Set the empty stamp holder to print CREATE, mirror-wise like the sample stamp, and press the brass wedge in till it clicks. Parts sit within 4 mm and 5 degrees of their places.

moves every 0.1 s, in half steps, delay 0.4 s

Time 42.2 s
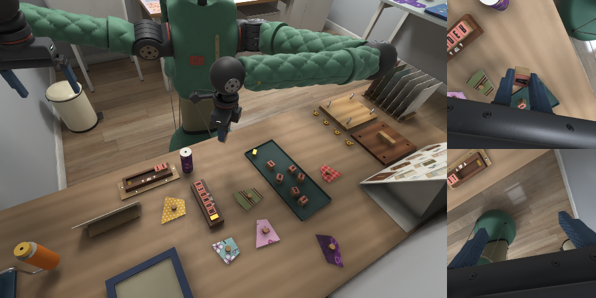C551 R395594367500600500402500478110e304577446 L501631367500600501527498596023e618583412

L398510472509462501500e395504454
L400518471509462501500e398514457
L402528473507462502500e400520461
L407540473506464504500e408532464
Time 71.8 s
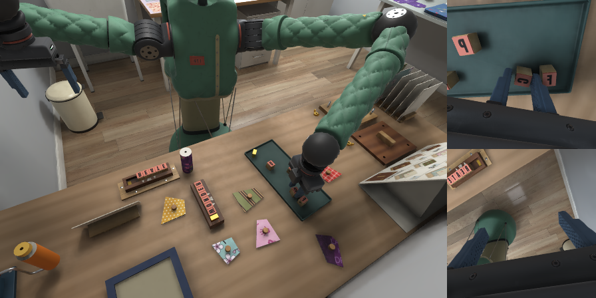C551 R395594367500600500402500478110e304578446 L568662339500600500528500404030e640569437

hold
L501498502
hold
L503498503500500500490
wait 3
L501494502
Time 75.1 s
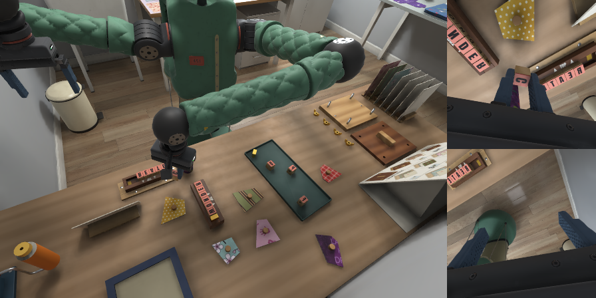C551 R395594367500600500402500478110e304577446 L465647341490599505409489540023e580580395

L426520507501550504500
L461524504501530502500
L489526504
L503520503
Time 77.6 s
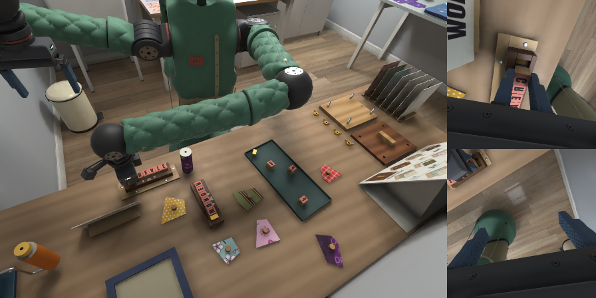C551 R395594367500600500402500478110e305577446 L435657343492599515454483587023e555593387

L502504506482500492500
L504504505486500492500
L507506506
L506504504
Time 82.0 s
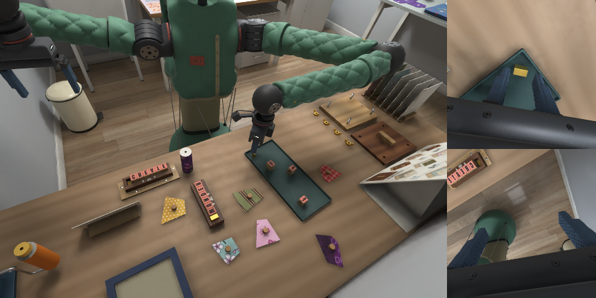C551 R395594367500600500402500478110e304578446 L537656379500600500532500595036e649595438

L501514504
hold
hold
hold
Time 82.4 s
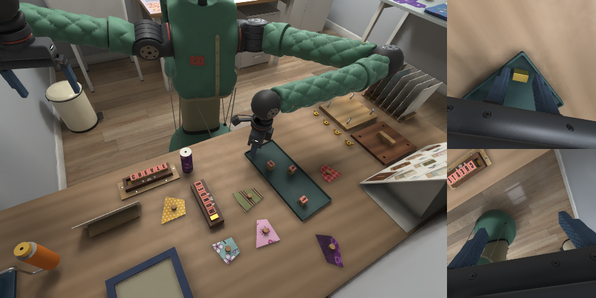C551 R395594367500600500402500478110e304578446 L537661378500600500532500595036e649598437

hold
hold
L500498500
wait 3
L503498501500500500484
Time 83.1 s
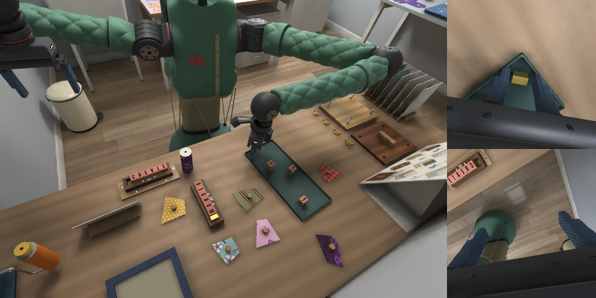C551 R395594367500600500402500478110e304578446 L537662378500600500532500595036e649598437

hold
hold
hold
L501490502
L501472502500500500495
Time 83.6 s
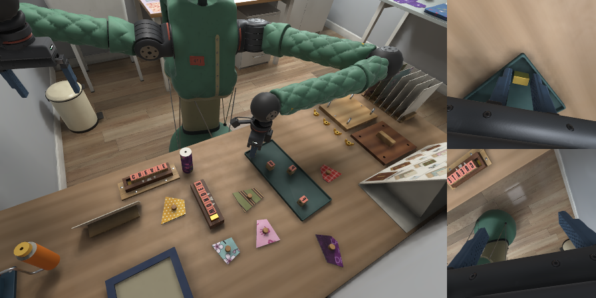C551 R395594367500600500402500478110e304578446 L537662378500600500532500595023e649598437

L494446500500498500500
L482418496500492500500e480456486
L462406489499484498500
L437414481499480498500
L417428471500480500500
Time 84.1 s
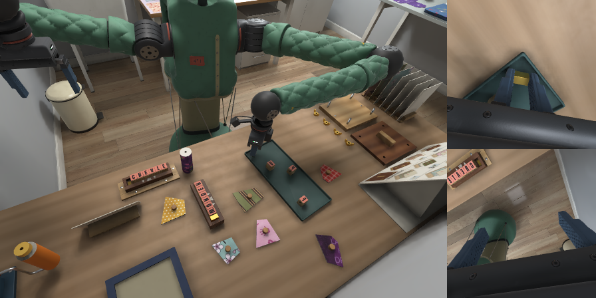C551 R395594367500600500402500478110e304578446 L537659378500600500532500595023e648596437

L409446468501480502500e419464432
L402458466499480503500e413466432
L396466467498480501500e403472430
L396474467500480500500e403478434
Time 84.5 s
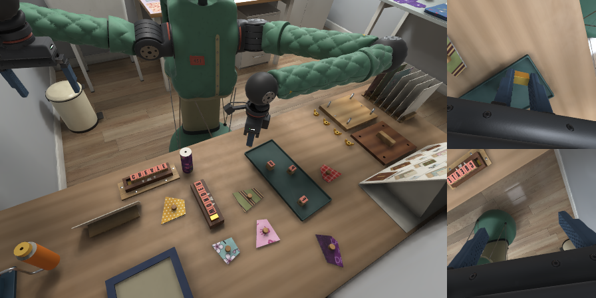C551 R395594367500600500402500478110e304578446 L526641375501600500521500598023e638585428

L395482465500478500500e400482437
L395488465500478500500e396490439
L396494467503480501500e393498442
L396496467507480502500e392504446
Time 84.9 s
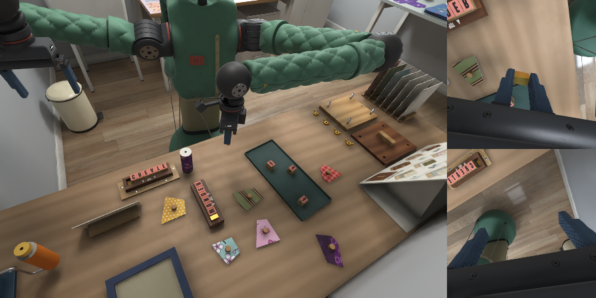C551 R395594367500600500402500478110e304577446 L505633367500600501506499600023e619577414

L396498467507480502500e389508450
L396500467507480502500e389512454
L394504467508480504500e388516459
L394512467508480504500e387524461
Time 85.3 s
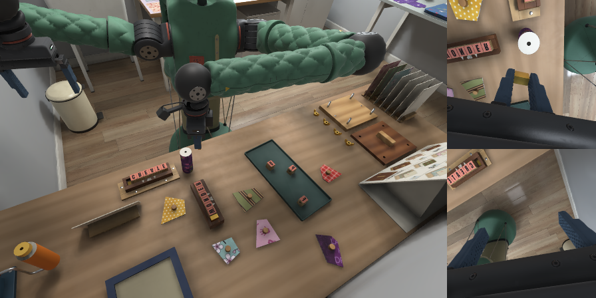C551 R395594367500600500402500478110e304577446 L482631358500600503490497599023e596575402

L396520468508480504500e389530465
L396530468508478504500e388538469
L403542470506478504500e394544474
L418556475506480504500e411552478
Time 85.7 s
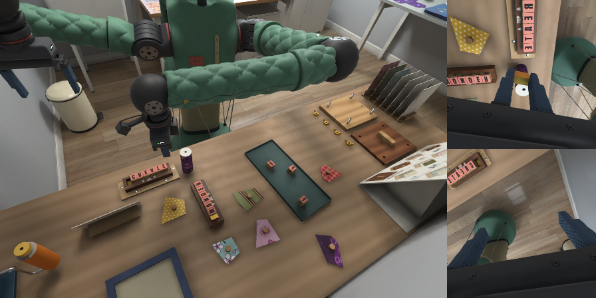C551 R395594367500600500402500478110e305577446 L459632351498600510475490596023e574576394

L444562481503484503500e432548483
L468560489501488502500
L489544498
L501530502498498501500
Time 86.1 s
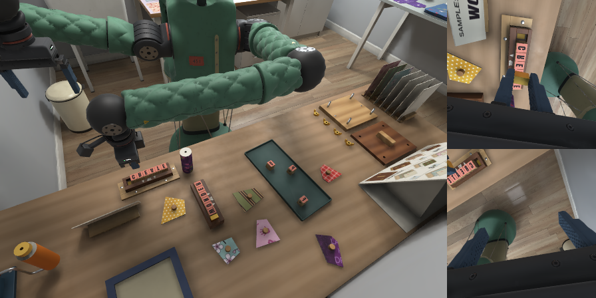C551 R395594367500600500402500478110e305577446 L437640344494599515461484591023e554583389

L503518503
L503512501
L501508502
hold
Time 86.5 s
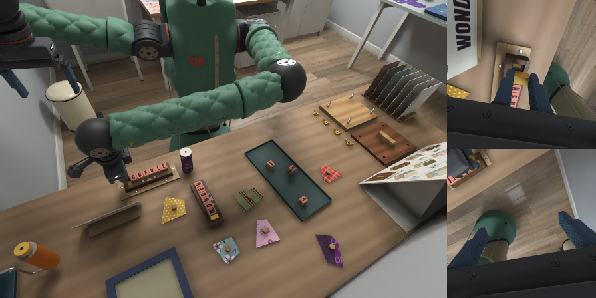C551 R395594367500600500402500478110e305577446 L431652341492598516454483587023e550589387

hold
hold
hold
hold
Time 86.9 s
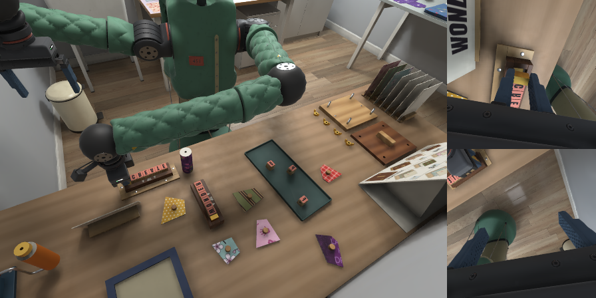C551 R395594367500600500402500478110e305577446 L431655341492599515454483587023e550591387

L501496504
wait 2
L503496503500500500490
L503500503
L504504505
L504506505
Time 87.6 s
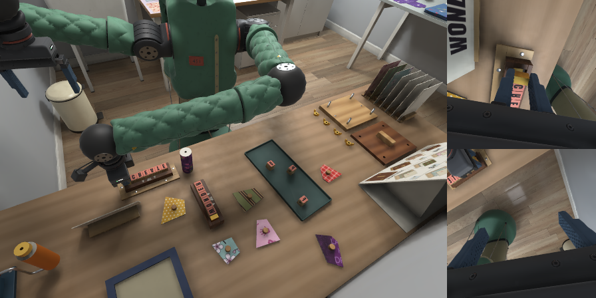C551 R395594367500600500402500478110e305577446 L431655341492599515454483587023e550591387

L503504503
L502502499498500501500
L502500499496500500500
L503500501490500495500
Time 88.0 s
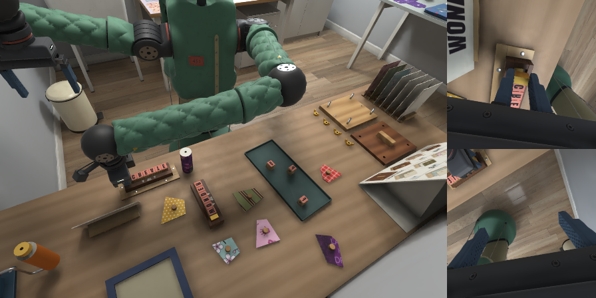C551 R395594367500600500402500478110e305577446 L431656342492599515454483587022e551591387

L501502504484500491500
L500504504481500490500e474476504
L500504504482500492500
L499500503487500494500
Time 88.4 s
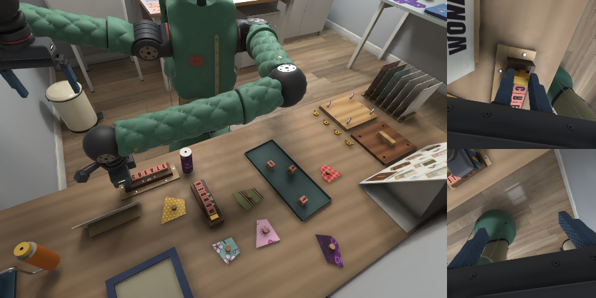C551 R395594367500600500402500478110e305577446 L432657341493599512454486588022e550591387

L501498502
hold
hold
L501504504
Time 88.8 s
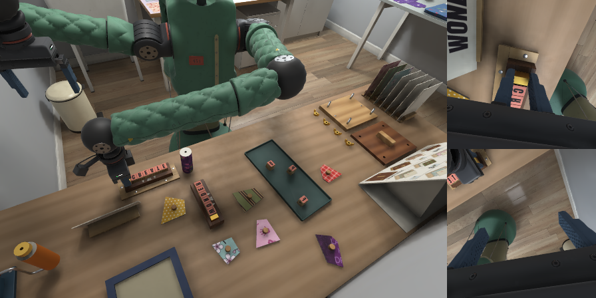C551 R395594367500600500402500478110e305577446 L431659342500600500454500589022e548585388

L501510504
L501514502
L501518502
L501522502
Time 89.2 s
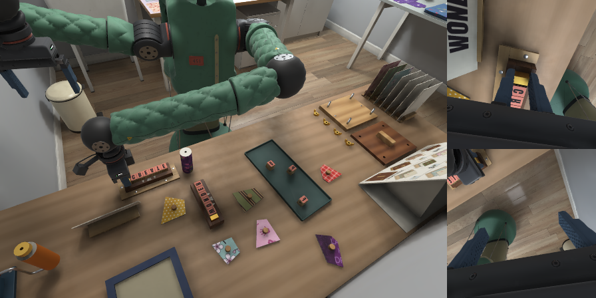C551 R395594367500600500402500478110e305577446 L431659342500600500454500589022e548585388

L501524502
hold
hold
L503510503
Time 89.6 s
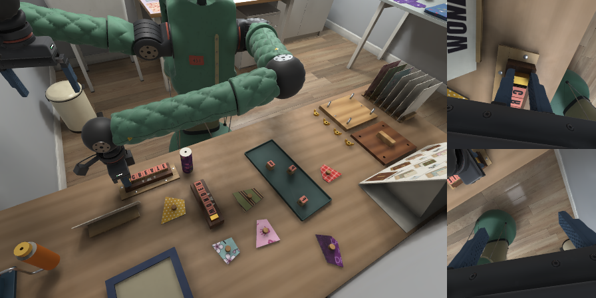C551 R395594367500600500402500478110e305577446 L431660342500600500454500589023e548586388

L503500503
L503498503
hold
hold
hold
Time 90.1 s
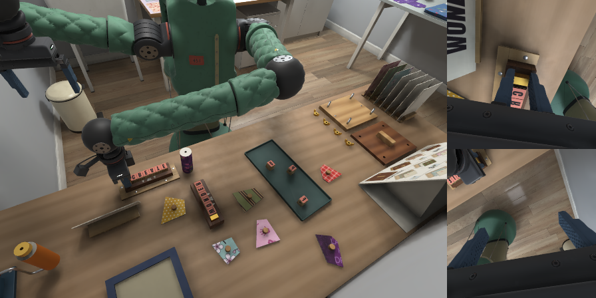C551 R395594367500600500402500478110e305577446 L431660342500600500454500589022e548586388

L501496504
hold
hold
hold
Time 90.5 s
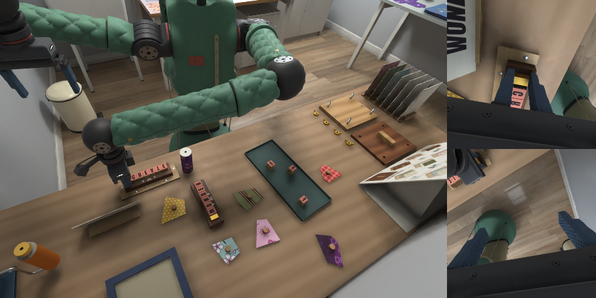C551 R395594367500600500402500478110e305577446 L431660342500600500454500589022e548586388

hold
hold
hold
hold
L501496502500500500515
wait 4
L503488503
L501474504
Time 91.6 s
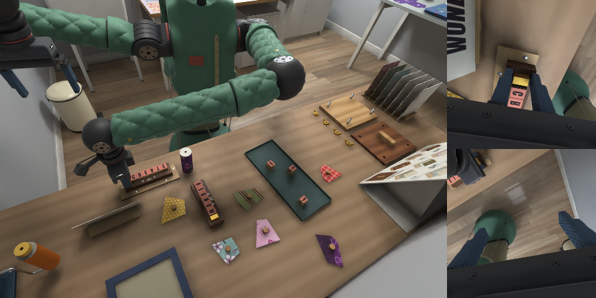C551 R395594367500600500402500478110e305577446 L431660342500600500454500589037e548586388

L503446503
L506420504e492470507
L519404510e504458511
L530402518e519462512
L548416527e537464514
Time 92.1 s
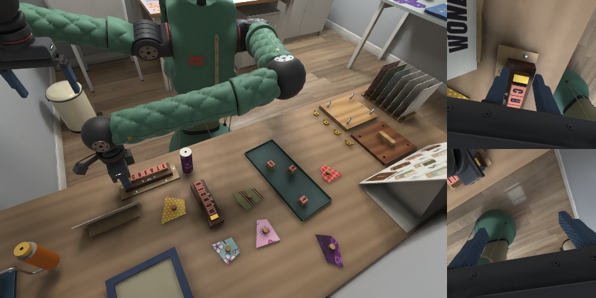C551 R395594367500600500402500478110e305577446 L431657342500600500454500589037e548584388

L565432536
L564458534
L550480526
L528494517
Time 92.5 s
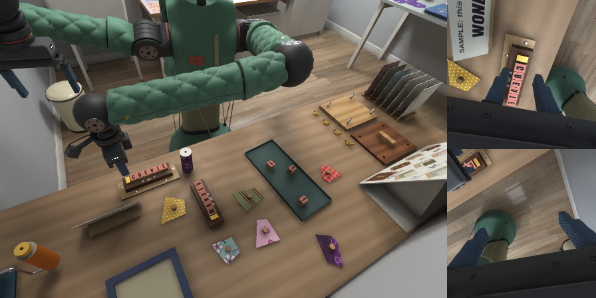C551 R395594367500600500402500478110e305577446 L435637344500600500454500589037e555573392

L511498507
L501498504
hold
hold
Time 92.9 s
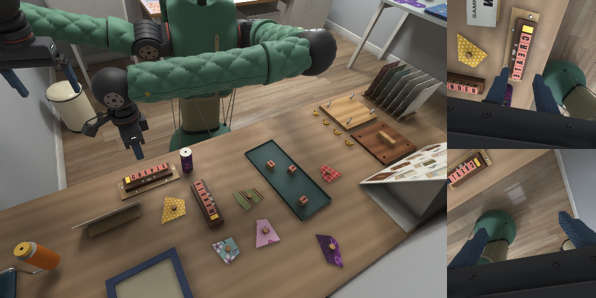C551 R395594367500600500402500478110e304577446 L447630350500600499454500589037e566570395

hold
hold
L503498501
hold
